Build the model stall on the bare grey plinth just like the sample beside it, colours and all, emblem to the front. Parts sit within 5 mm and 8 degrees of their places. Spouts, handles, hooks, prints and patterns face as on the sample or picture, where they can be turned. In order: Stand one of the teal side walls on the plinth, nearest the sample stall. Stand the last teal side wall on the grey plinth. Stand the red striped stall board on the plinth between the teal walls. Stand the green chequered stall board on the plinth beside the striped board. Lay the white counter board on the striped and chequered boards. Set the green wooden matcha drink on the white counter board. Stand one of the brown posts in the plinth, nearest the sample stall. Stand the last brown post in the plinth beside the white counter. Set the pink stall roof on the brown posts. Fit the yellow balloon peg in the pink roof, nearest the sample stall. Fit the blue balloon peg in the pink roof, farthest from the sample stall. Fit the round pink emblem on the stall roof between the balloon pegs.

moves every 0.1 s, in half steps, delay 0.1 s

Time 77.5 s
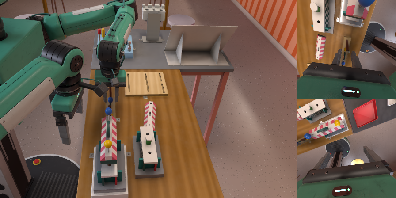C539 R457636380500600501493501400110e409602304 L473672451499600500400499490030e482616543

hold
hold
hold
hold
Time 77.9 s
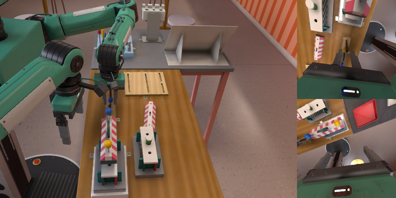C539 R457636380501600501493501400110e409602304 L473675451499600500400499490029e483618544

hold
L498504502
L496510502
L497520504
L497528504
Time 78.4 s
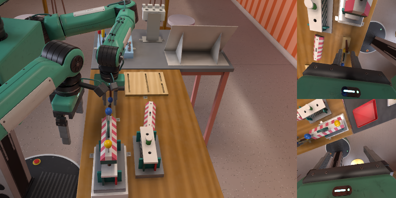C539 R457636380501600501493501400110e409602304 L473676451499600500400499490029e483618544

L497536504
L497540504
L496540502
L498540502500500498500
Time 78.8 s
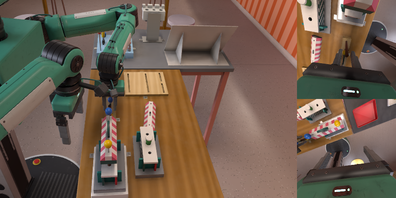C539 R457636380500600501493501400110e409602304 L473684451499600500400499490029e483623544

L498538502
L498532502
L498520502
L498512502e500502500
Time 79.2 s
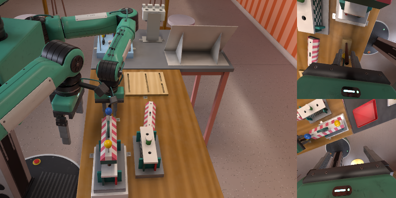C539 R457636380500600501493501400110e409602304 L472692451500600500400500490029e484627543

hold
hold
hold
L498498502500500500471
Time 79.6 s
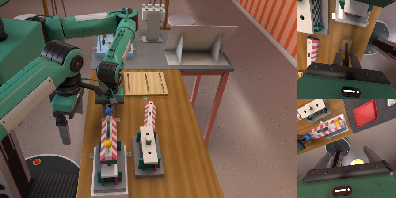C539 R457636380500600501493501400110e409602304 L472693451500600500400500490029e484627543

hold
hold
hold
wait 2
Re502492498 L498494502
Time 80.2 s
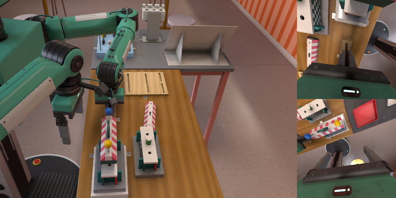C539 R457636380500600501493501400110e409602304 L472693451499600501400500490010e484627543

L498486502
L498470500
L498456500
L502438500
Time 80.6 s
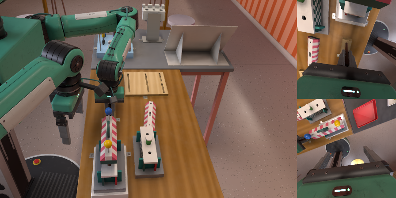C539 R457637380501600501493501400110e409601304 L472690451499600501400500490010e484625543

L507428493
L525426477
L543430458
L561442444e507472443
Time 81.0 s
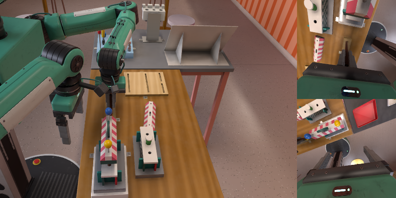C539 R457636380501600501493501400110e409601304 L475676449500600500400500490010e483618542

L570452436e508478434
L574462432e507484429
L576466430e506488421
L578470430e503492417
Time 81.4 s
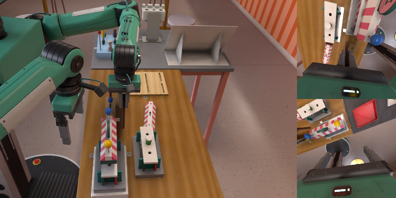C539 R457636380500600501493501400110e409601304 L489666436499600501400499490010e485613529

L578474430
L576488432
L572504436
L554528453
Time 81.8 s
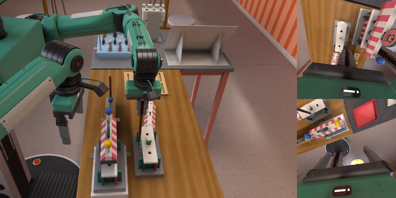C539 R457636380501600500493500400110e409601304 L506661420499600501400499490010e485612511

L533544472
L513542490
L502530500e501510492
L498516502e500504498
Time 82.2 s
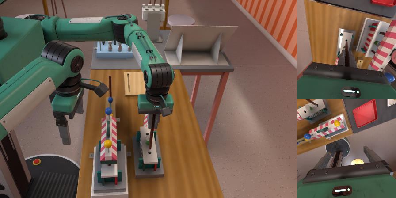C539 R457637380500600501493501400110e409601304 L514668412499600501400499490010e485618501

L498508502
hold
hold
hold
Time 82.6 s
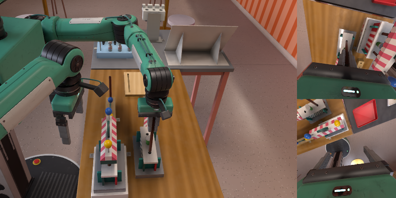C539 R457636380501600501493501400110e409601304 L514671412499600500400499490010e485618501

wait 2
L496500502
L496504501
L498512500
L498518500
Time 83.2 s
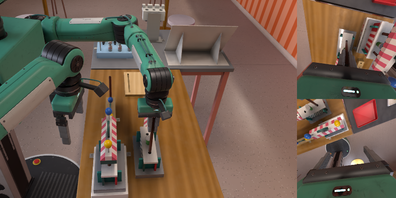C539 R457636380500600501493501400110e409601304 L514671412499600501400499490010e485618501

L498526502
L496534502
L496544502
L498550502
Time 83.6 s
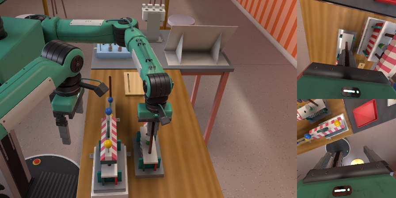C539 R457636380500600501493501400110e409601304 L514677412499600501400499490010e486622501

L499546504
L498540502e501518494
L498530502
L498520502
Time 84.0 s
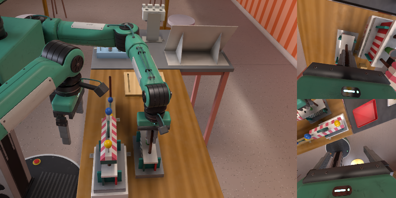C539 R457636380500600501493501400110e409601304 L514687412499600500400499490010e486627502

L498514502
L498508502
L498506502
hold
